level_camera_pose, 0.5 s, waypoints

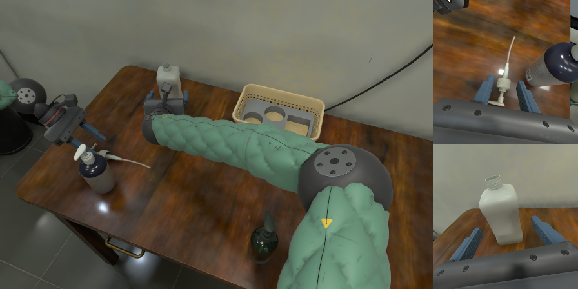R -154 644 693, -1 31 95, 100 0 1, 99. L -345 659 501, 62 76 -16, -25 0 -97, 45. Base. Camera 722, 0 79 61, 100 0 0
R462661423499531595600500501099 L414665375562576484475500403045 B500500500

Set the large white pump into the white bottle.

R461663436500531595600500500087 L415675375562576484475500403040
